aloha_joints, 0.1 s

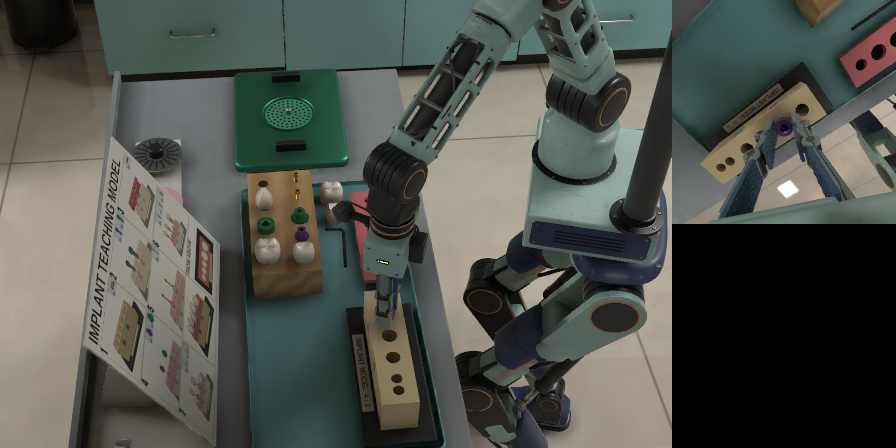R joints -54 26 5 99 -3 55 64, 296 416 113, 1 0 -100, -7 -100 0, 24. Torso joints 331. Camera 155 1427 1318, 15 -69 -71, -98 -21 0
[-0.943, 0.449, 0.081, 1.736, -0.049, 0.955, 1.118, 0.17, 0.331]

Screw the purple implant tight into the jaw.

[-1.019, 0.441, -0.016, 1.742, 0.002, 0.948, 1.543, 0.00, 0.331]
